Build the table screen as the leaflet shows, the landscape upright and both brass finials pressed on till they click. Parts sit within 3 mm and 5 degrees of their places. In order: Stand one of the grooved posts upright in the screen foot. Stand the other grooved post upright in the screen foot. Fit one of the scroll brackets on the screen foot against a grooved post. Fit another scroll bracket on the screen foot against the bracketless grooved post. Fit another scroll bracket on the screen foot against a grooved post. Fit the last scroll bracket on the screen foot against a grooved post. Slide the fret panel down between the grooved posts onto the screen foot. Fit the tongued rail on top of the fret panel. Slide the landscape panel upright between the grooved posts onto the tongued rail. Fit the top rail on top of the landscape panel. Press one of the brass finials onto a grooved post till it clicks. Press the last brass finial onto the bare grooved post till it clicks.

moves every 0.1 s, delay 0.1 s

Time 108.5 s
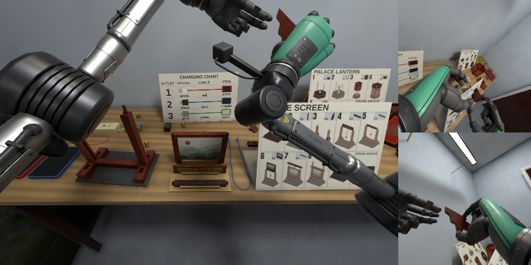C540 R552511343534510594556418489026t515517624i515572625m506545562r490542556l478542551e593568277 L538502356580536452456480412042t515482624i524425626m506425626r490460566l479460559e453524294 E500530

hold
L501500499t500499500i499503500m500501500
L505502494500501501500t500495500i499507500m500506500
L511505489500501502500e497502502
L517509485499501503500t500495500i500507500m500506500e495506500
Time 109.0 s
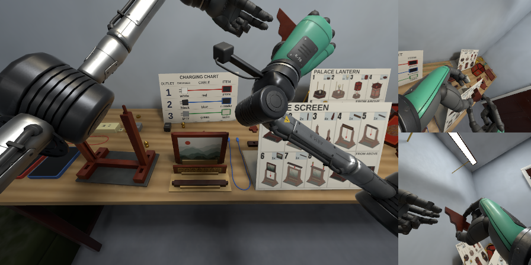C540 R552511343533510594556418489026t515517624i515572625m506545562r490542556l478542551e593568277 L540503355579536451456480413036t515480624i523429626m506428626r490460566l479460559e453525294 E500530

L520510483499500503500t500496500i500507500m500506500e497508501
L518509485t500496500i500507500m500506500
L513506490t500496500i500507500m500506500
L508504494t500495500i500507500m500506500
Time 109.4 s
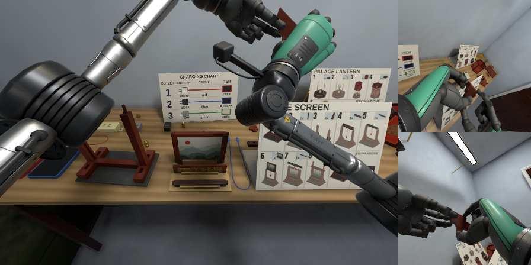C540 R552511343533510594556418489026t515517624i515572625m506545562r490542556l478542551e593567277 L547506349578539451456478413023t515475624i523438626m506435626r490460566l479460559e452528294 E500530

L506502496t500495500i500507500m500506500
L503501498t500495500i500508499m500506500
Lt500495500i500502499m500506500
Lt500495500m500506500
